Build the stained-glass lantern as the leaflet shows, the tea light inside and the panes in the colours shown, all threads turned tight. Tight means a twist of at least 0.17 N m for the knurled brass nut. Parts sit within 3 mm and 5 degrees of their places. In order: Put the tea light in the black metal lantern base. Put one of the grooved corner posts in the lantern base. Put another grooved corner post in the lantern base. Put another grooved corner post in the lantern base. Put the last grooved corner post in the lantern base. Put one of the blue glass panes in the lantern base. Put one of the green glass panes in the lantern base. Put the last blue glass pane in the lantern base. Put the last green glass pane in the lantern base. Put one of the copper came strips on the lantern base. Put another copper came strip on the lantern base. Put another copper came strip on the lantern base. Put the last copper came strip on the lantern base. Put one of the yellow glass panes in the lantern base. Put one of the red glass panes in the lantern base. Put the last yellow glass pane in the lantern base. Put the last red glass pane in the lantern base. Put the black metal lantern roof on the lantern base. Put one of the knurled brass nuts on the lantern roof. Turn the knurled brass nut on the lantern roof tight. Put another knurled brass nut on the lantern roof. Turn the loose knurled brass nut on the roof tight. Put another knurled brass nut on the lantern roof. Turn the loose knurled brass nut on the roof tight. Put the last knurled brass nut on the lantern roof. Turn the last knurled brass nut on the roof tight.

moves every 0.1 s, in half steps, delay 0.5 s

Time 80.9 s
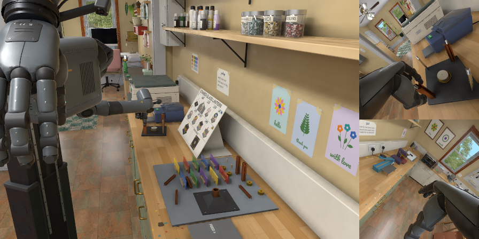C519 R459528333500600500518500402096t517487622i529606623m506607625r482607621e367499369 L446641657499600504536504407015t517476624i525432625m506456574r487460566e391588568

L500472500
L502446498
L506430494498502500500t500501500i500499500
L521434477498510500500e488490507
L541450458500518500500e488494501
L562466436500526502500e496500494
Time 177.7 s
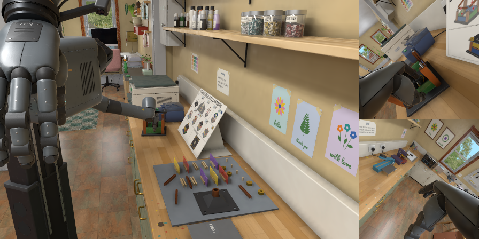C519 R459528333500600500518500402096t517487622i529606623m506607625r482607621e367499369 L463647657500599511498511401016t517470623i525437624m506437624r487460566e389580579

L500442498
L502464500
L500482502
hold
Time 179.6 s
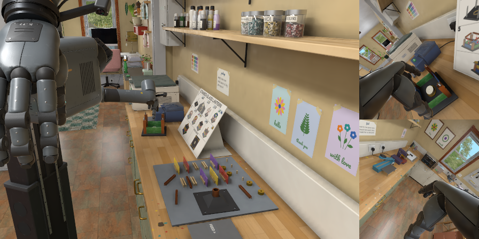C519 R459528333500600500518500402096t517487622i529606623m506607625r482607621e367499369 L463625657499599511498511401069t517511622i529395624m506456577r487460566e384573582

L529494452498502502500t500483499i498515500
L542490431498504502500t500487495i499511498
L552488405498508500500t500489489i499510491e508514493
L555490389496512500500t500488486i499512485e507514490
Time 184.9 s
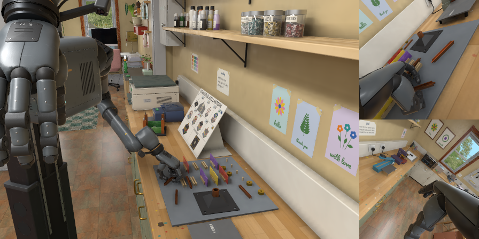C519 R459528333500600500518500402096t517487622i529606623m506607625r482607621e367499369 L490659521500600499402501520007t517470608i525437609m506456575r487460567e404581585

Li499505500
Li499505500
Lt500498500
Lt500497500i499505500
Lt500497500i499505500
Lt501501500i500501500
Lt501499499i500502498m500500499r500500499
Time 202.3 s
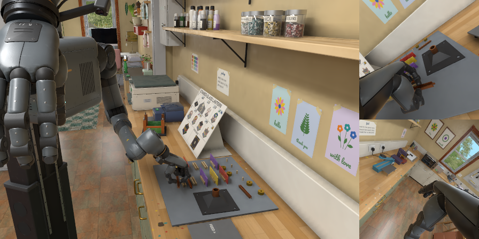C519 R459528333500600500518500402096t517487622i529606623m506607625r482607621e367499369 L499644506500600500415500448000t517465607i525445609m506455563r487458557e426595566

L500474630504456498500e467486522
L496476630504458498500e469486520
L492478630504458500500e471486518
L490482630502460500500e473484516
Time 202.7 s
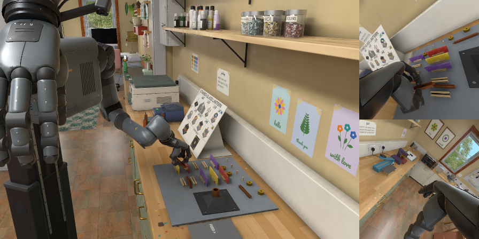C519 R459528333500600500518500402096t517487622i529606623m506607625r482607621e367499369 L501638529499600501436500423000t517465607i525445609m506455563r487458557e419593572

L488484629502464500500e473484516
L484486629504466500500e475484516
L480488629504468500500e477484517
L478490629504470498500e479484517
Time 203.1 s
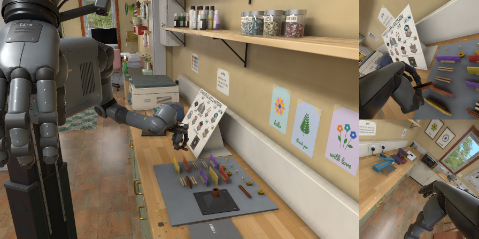C519 R459528333500600500518500402096t517487622i529606623m506607625r482607621e367499369 L500633557499600502464502407000t517465607i525445609m506455563r487458557e412590576

L476492629504472498500e481484517
L472494628504474500500e485484515
L468494626502476500500e487484515
L466496624502476498500e489482517
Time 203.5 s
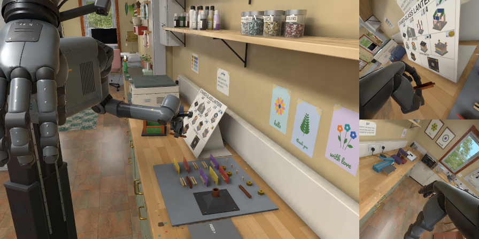C519 R459528333500600500518500402096t517487622i529606623m506607625r482607621e367498369 L497630585499600503489502401000t517465607i525445609m506455563r487458557e407586580

L464498626504478498500e491482519
L460500624504482500500e495482520
L456500623502484500500e495480520
L454502621502484498500e497480520
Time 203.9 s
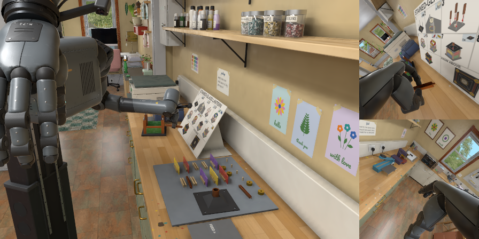C519 R459528333500600500518500402096t517487622i529606623m506607625r482607621e367499369 L491629613498600504509504400000t517465607i525445609m506455563r487458557e403583583

L450504621504486498500e501480520
L446506621504490500500e503478520
L445506617504492500500e505478520
L443508613504494500500e507478520
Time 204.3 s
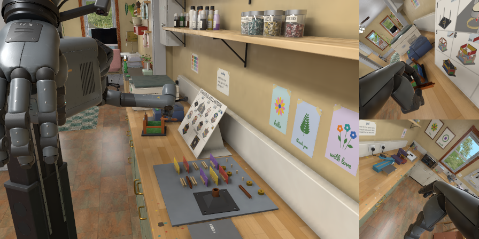C519 R459528333500600500518500402096t517487622i529606623m506607625r482607621e367499369 L483629639498600504523505403000t517465607i525445609m506455563r487458557e402579587

L446508601502496500500e509480519
L451506583502498500500e509482517
L464504558
L480504535
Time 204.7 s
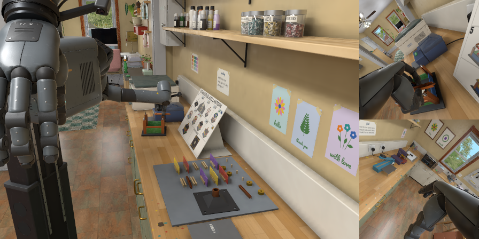C519 R459528333500600500518500402096t517487622i529606623m506607625r482607621e367499369 L472630665498600506531506405000t517465607i525445609m506455563r487458557e403574592

L491502513502500500500
L498500502
L500500500
hold
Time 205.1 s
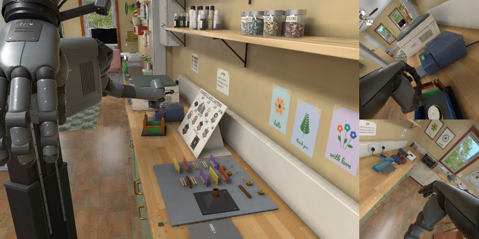C519 R459528333500600500518500402096t517487622i529606623m506607625r482607621e367499369 L461632683497600506534507406000t517465607i525445609m506455563r487458557e405570596

hold
hold
hold
L500504498502498506500
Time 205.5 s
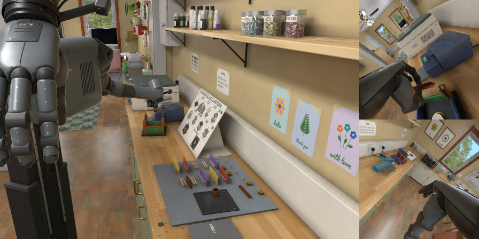C519 R459528333500600500518500402096t517487622i529606623m506607625r482607621e367499369 L460632685497600507534507406000t517465607i525445609m506455563r487458557e405570596

L502508498501498512500
L502512498503498518500
L502514498505496522500
L500516500503496516500
L502514500
L498514500500500502500
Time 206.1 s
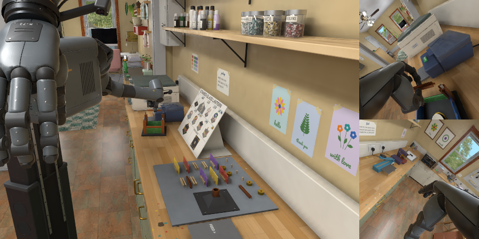C519 R459528333500600500518500402096t517487622i529606623m506607625r482607621e367499369 L460633685494600507534509406000t517465607i525445609m506455563r487458557e407570596

L498514500
L500518500
L500522500
L500522500
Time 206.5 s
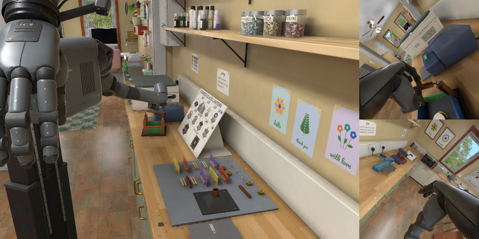C519 R459528333500600500518500402096t517487622i529606623m506607625r482607621e367499369 L460636685482598509535515407000t517465607i525445609m506455563r487458557e413571597

L500518500
hold
hold
L500500500
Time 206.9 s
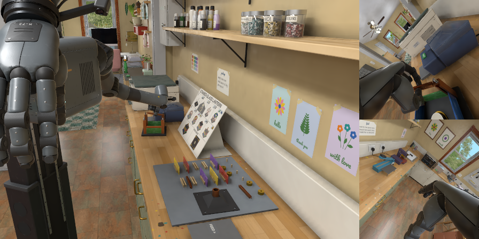C519 R459528333500600500518500402096t517487622i529606623m506607625r482607621e367499369 L460639685482598509534515407000t517465607i525445609m506455563r487458557e415572596

hold
L500502500
L500508500
L500518500
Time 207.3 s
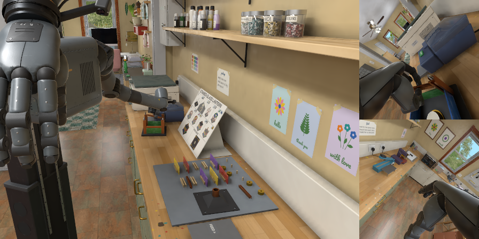C519 R459528333500600500518500402096t517487622i529606623m506607625r482607621e367499369 L460642685482598509534515407000t517465607i525445609m506455563r487458557e416573596

L500522500
L500520500
L500516500
L502514500
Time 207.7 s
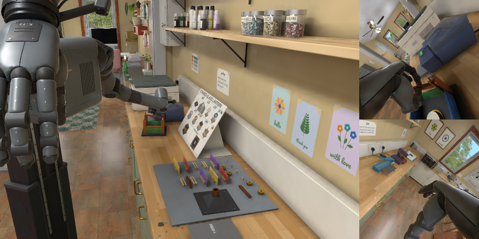C519 R459528333500600500518500402096t517487622i529606623m506607625r482607621e367499369 L460643685482598509534515407000t517465607i525445609m506455563r487458557e416573595

L502512500
L500512500
hold
hold
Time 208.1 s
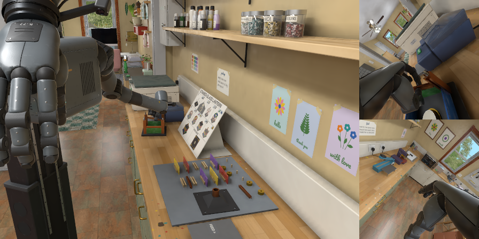C519 R459528333500600500518500402096t517487622i529606623m506607625r482607621e367499369 L460647685482598509534515407000t517465607i525445609m506455563r487458557e419574595

hold
hold
Lt501497499i500504498r500499499
Lt500499500i500501500r500499500
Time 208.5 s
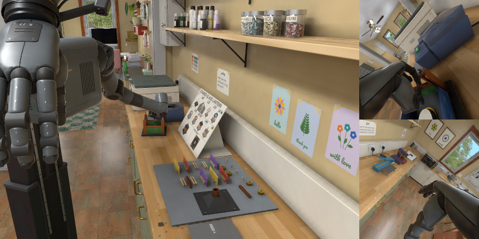C519 R459528333500600500518500402096t517487622i529606623m506607625r482607621e367499369 L461650685482598509534515407000t517465607i525445609m506455563r487458557e420575594

Lt500501500i500499500r500501500
Lt500502500i500498500r500501501
Lt500502500i500498500
L500502502t500503500i500497500
Lt500504500i500497500
Lt500502500i500496500m500501503r500501502
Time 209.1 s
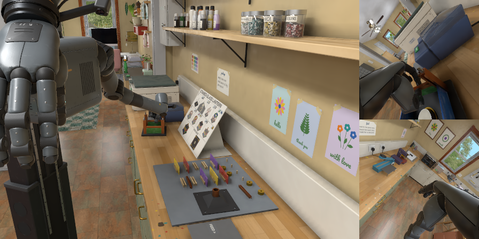C519 R459528333500600500518500402096t517487622i529606623m506607625r482607621e367499369 L461650685482598509534515407000t517465607i525445609m506455563r486457557e420575594

Li500497500m500500506r500501505
Lt501500501m500500506r500501505
Li500499500m500500506r500501506
Lm500500505
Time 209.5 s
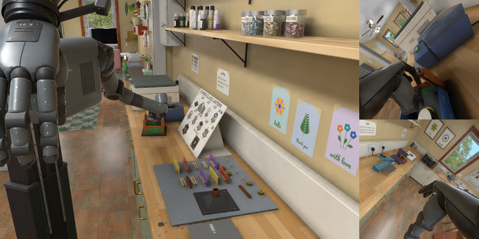C519 R459528333500600500518500402096t517487622i529606623m506607625r482607621e367499369 L460650685482598509534515407003t516468607i525442609m506455563r487458557e421575594

Lm500501505r500500503
hold
hold
L500488500r500500501
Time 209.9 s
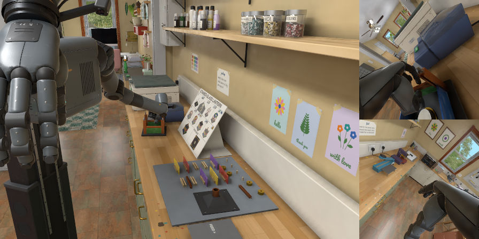C519 R459528333500600500518500402096t517487622i529606623m506607625r482607621e367499369 L460650685482598509534515407006t517470607i525438609m506455569r487460562e421575594

L500470498
L500446498
L500424498e461476516
L502410496e459470517
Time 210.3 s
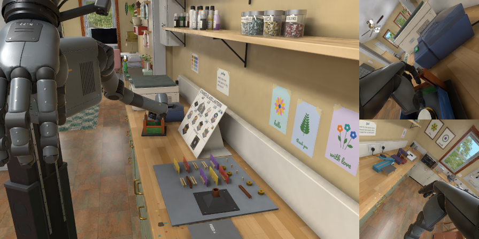C519 R459528333500600500518500402096t517487622i529606623m506607625r482607621e367499369 L460650685482598509534515407006t517470608i525438609m506456575r487460566e421575594

L507410488498504500500t500501500i500499500
L522432461496510500500
L538456432496516500500
L552474409494520500500
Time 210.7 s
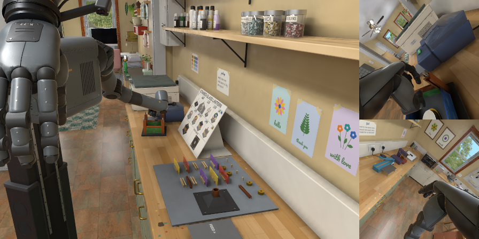C519 R459528333500600500518500402096t517487622i529606623m506607625r482607621e367499369 L461642685482598509534515407006t517470608i525438609m506456575r487460567e414572596

L559482394492524499500e475506488
L563486386492526499500e483508489
L563490384494524500500e493510490
L565492386494524500500
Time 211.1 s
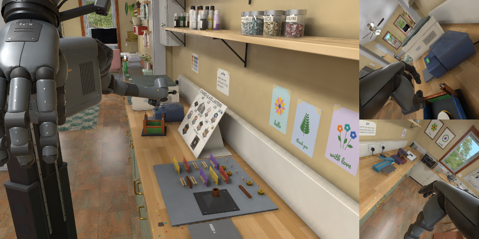C519 R459528333500600500518500402096t517487622i529606623m506607625r482607621e367499369 L464625679483598509530514406007t517470608i525437609m506456575r487460567e406569597

L565494386494524500500
L565496384492522499500
L565498386494522500500e526516496
L565500386494522498500e532514498
